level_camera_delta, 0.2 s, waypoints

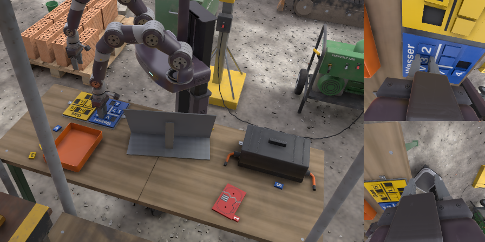R -537 1146 1627, 1 100 0, 19 -1 98, 50. L -358 1241 1324, 1 100 0, 30 0 95, 24. Base. Camera 1270, 3 69 72, 100 -5 0

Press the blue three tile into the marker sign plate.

R498500499500500500500 L500488494500500500500 B500500500
